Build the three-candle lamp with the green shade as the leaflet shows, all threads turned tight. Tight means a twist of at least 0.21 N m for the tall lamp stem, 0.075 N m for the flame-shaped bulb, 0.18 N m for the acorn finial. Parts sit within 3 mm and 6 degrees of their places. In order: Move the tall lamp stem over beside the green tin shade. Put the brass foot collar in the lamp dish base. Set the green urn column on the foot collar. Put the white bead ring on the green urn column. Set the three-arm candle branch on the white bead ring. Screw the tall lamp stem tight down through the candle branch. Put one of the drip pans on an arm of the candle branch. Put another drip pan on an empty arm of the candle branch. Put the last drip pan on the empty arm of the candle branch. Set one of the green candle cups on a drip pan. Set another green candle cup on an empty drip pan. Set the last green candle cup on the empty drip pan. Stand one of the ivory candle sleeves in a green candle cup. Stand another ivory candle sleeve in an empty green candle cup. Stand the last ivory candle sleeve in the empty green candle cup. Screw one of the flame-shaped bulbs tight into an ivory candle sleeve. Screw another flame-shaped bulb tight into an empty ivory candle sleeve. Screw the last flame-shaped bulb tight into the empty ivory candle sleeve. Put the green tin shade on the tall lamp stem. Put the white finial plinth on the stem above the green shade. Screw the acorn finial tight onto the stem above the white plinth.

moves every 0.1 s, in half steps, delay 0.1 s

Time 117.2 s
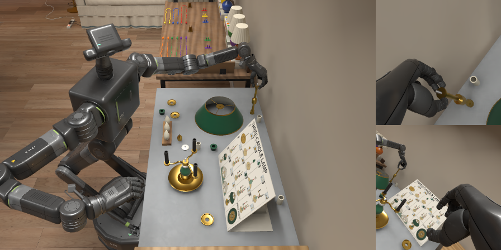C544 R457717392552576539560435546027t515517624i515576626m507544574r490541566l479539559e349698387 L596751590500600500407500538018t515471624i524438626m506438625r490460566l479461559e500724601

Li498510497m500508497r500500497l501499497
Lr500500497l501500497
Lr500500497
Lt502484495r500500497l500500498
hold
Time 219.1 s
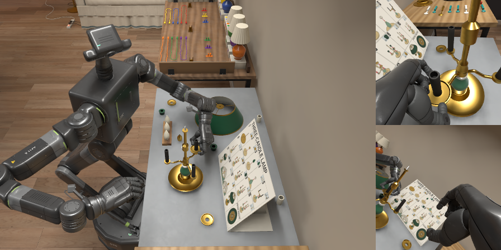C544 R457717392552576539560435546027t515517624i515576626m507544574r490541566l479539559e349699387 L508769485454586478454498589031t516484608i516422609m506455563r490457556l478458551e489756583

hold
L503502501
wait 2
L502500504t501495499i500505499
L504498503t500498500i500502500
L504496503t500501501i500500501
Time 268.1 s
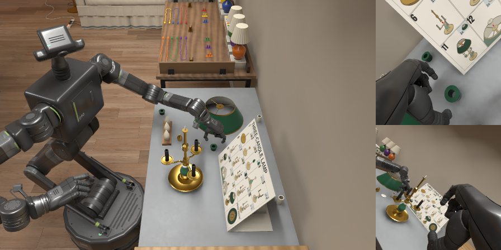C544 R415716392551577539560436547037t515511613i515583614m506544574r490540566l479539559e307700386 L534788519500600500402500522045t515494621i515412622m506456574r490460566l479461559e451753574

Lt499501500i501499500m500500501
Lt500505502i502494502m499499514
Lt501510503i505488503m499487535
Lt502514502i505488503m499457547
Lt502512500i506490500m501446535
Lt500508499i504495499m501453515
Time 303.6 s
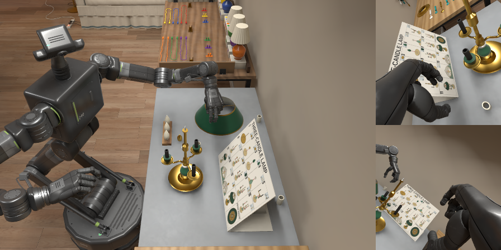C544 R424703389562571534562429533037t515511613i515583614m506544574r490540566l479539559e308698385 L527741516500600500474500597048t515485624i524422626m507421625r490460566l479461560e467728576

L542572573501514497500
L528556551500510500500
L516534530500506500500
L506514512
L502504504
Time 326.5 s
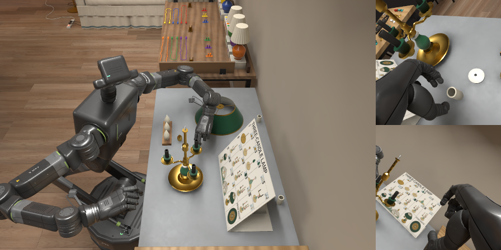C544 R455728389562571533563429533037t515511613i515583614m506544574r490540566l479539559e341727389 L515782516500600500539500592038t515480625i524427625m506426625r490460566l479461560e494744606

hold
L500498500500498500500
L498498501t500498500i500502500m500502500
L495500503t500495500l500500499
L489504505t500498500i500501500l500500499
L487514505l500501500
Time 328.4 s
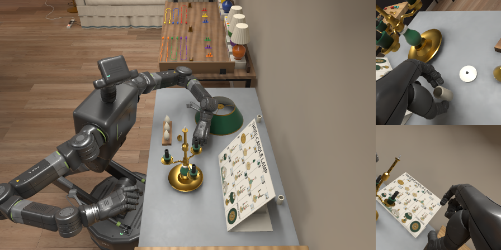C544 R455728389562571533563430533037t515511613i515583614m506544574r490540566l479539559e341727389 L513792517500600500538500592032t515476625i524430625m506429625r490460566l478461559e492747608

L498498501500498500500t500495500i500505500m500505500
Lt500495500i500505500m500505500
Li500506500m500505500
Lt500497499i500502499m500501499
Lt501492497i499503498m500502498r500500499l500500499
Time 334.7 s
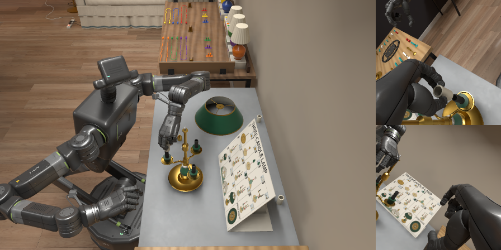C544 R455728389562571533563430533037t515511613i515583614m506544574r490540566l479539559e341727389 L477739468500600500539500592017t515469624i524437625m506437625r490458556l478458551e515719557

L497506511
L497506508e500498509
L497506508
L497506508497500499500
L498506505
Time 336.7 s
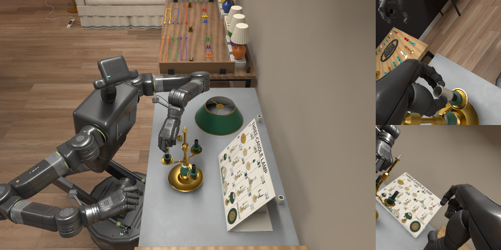C544 R455728389562571533563430533037t515511613i515583614m506544574r490540566l479539559e341727389 L476746470499600498539502592017t515469624i524437625m506437625r490458556l478458551e515723561

L498508501
L498510501
L499510503
L499508503
L499508503
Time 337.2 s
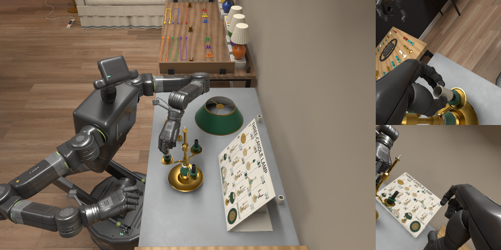C544 R455728389562571533563430533037t515511613i515583614m506544574r490540566l479539559e341727389 L476749470499600498539502592017t515469624i524437625m506437625r490458556l478458551e515725561

L499510503
L501510502
L501508502
L501508502
L499508503
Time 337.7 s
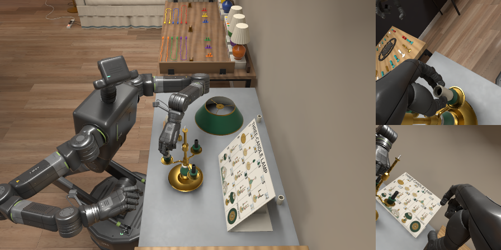C544 R455728389562571533563430533037t515511613i515583614m506544574r490540566l479539559e341727389 L476752470499600498539502592017t515469624i524437625m506437625r490458556l478458551e515727562

L499506503
hold
L501502502
hold
hold
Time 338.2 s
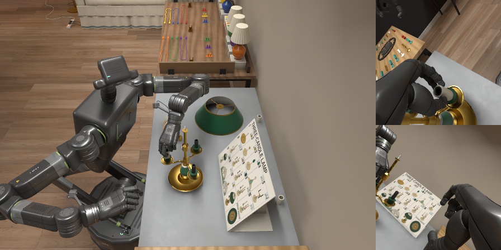C544 R455728389562571533563430533037t515511613i515583614m506544574r490540566l479539559e341727389 L476753470500600498539502592017t515469624i524437625m506437625r490458556l478458551e515728562

hold
Lt501494499i499503499m500503499r500499500
Lt500499500i500501500m500501500r500500499
Lt500501500i500499500m500499500r500501500
L499500503t500501500i500498500m500498500r500501500
Lt500502500i500498500m500497500
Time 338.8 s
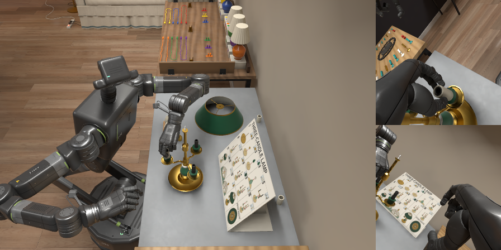C544 R455728389562571533563429533037t515511613i515583614m506544574r490540566l479539559e341727389 L476753470499600498539502592020t515471624i524435625m506436625r490459556l478458551e515728562

Lt500503500i500497500m500497500r500499500
Li500497500m500497500
Lt500503500r500501504l501502502
Lr500501503l500502505
L499496503t500505500i500496500m500496500r500501507
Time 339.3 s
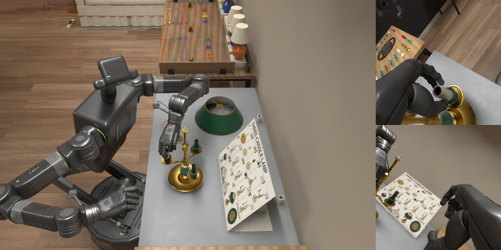C544 R455728389562571533563430533037t515511613i515583614m506544574r490540566l479539559e341727389 L476754470499600498539502592028t515474624i524432625m506432625r490459558l479460552e515728562

L499494503t500505500i500495500m500495500r500500504
L499484503l500499503
L500468500r500500502
L500450500r500500502l501500502
L499430503r500500502
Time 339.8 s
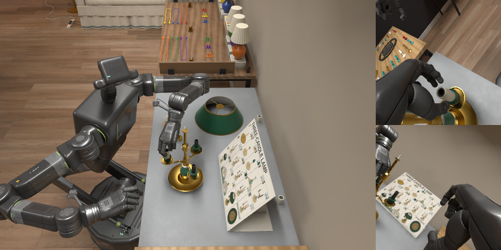C544 R455728389562571533563430533037t515511613i515583614m506544574r490540566l479539559e341727389 L476749470499600498538502592037t515479624i524427625m506427625r490460563l478460557e515726561

L500416504r500500502l500500501e498446488
L503406505l500500501e495440487
L510404511500498500500e494444492
L521406519500496500500e493450504
L536416531500494500500l500501501
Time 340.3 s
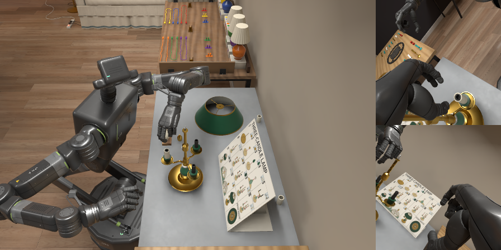C544 R455728389562571533563429533037t515511613i515583614m506544574r490540566l479539559e341727389 L477726471500600498538502593038t515479624i524427625m506427625r490460566l478460559e514714559

L552430543500490500500
L563450553500488500500
L571468560501486502500l501500500
L575486563502486499500
L575494563502484499500
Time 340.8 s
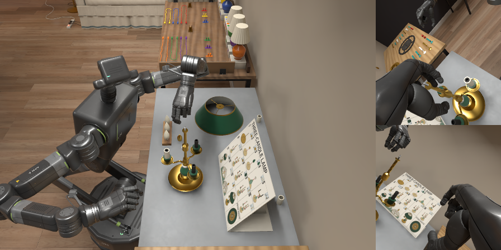C544 R455728389562571533563430533037t515511613i515583614m506544574r490540566l479539559e341727389 L493713484499600498528502596038t515479624i524427625m506427625r490460566l479461560e512708569

L575498563502480499500e487510558
L575498563500480500500e485508557
L573498564500478500500
L573500564502474499500
L575500563502472499500
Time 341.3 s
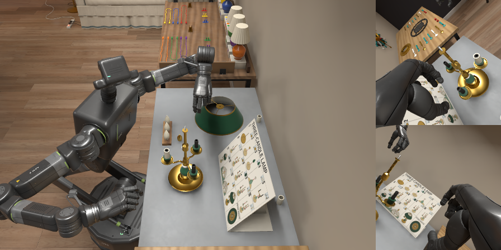C544 R455728389562571533563429533037t515511613i515583614m506544574r490540566l479539559e341727389 L512712500499600498510502599038t515479624i524427625m506427625r490460566l479461560e509711583

L575498563502470499500
L575498563500466500500
L575498563500464500500
L576502564502460499500e480496535
L575504563502458499500
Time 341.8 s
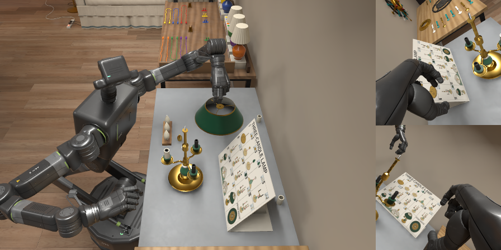C544 R455728389562571533563429533037t515511613i515583614m506544574r490540566l479539559e341727389 L531712514500600499483501599038t515479624i524427625m506427625r490460566l479461560e505713593

L573514564501454497500
L574532561499450498500
L575552563500446500500
L575570563500444500500
L575582563502442499500
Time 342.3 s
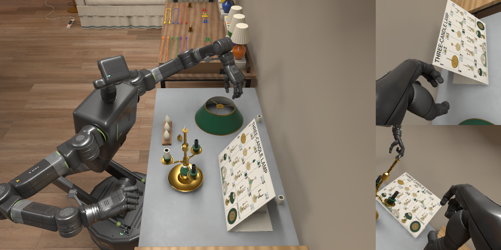C544 R455728389562571533563430533037t515511613i515583614m506544574r490540566l479539559e341727389 L552721533500600499439500579038t515479624i524427625m506427625r490460566l479461560e500715602

L575592563502440499500
L574594561502436499500
L574596561500434500500e492522511
L574596561499430498500e497520504
L574596561501428497500e507522492
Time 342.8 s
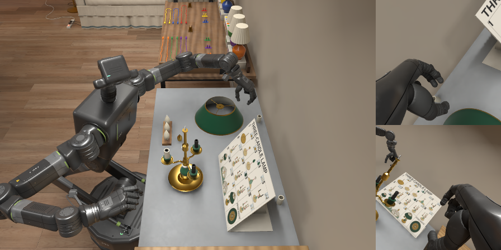C544 R455728389562571533563430533037t515511613i515583614m506544574r490540566l479539559e341727389 L570743547499600500408499539038t515479624i524427625m506427625r490460566l479461560e496723608

L576598560502426499500e519524477
L575596558500426500500
L572594557500426500500
L569588555502430499500
L558576547502438499500
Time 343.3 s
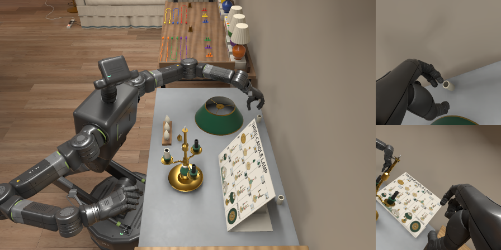C544 R455728389562571533563430533037t515511613i515583614m506544574r490540566l479539559e341727389 L592771565499600500405499467038t515479624i524427625m506427625r490460566l479461560e501729601

L544556533502452499500
L529536521501468497500
L514518511499482498500
L505506504
hold
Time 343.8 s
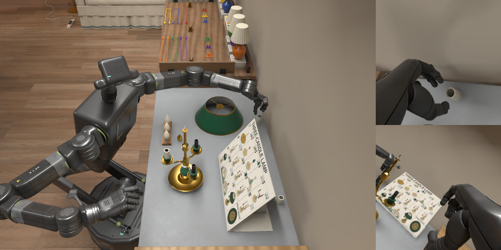C544 R455728389562571533563430533037t515511613i515583614m506544574r490540566l479539559e341727389 L601782572500600500421500439038t515479624i524427625m506427625r490460566l479461560e507734588

hold
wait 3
L499498498
hold
hold
hold
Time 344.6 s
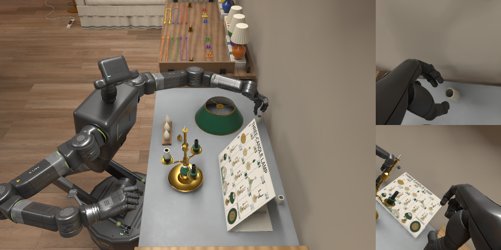C544 R455728389562571533563430533037t515511613i515583614m506544574r490540566l479539559e341727389 L601783572500600500421500439038t515479624i524427625m506427625r490460566l479461560e508734588

L502502499t500498500i500501500m500501500
L504506495t501493499i500503499m500503499r500500499l500500499
L504518495t500498500i500501500m500501500r500500501l500501500
L503530496502500499500t500495499i500503500m500502500r500500499l500500499
L501536497t500503501i500500501m500500501r500500501l500500501
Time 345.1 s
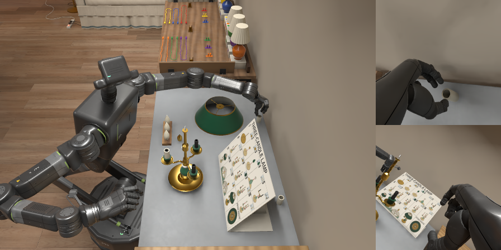C544 R455728389562571533563430533037t515511613i515583614m506544574r490540566l479539559e341727389 L602786571500600500421500439032t515475624i524428625m506428625r490460566l479461559e508735586

L500534500
L499522503
L498512501t500501500
L498502501
L498500501
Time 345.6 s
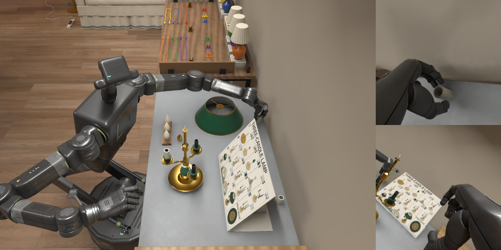C544 R455728389562571533563430533037t515511613i515583614m506544574r490540566l479539559e341727389 L602792571500600501421500439034t515478625i524428626m506428626r490460566l479461560e508738585

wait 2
Lt500494500i500507500m500506500
hold
Lt500494500i500507500m500506500
L498498501500498500500t500495500i500507500m500506500
Lt500495500i500507500m500506500
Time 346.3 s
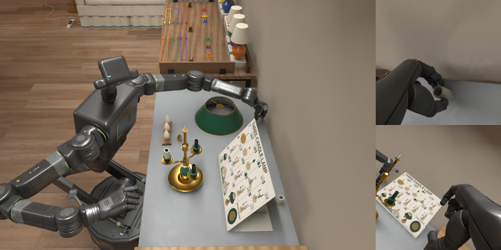C544 R455728389562571533563430533037t515511613i515583614m506544574r490540566l479539559e341727389 L602793571500600501421500439022t515472625i524435626m506434626r490460566l479461560e508739584

L498498501500500500500t500500499i500502499m500506499
Lt500495499i499504499m500502499r500500499l500500499
Lt501489497i499505498m500503498r500500497l500500498
Lt501485496i499506498m500503498l501500497
Lm500504498r500500497
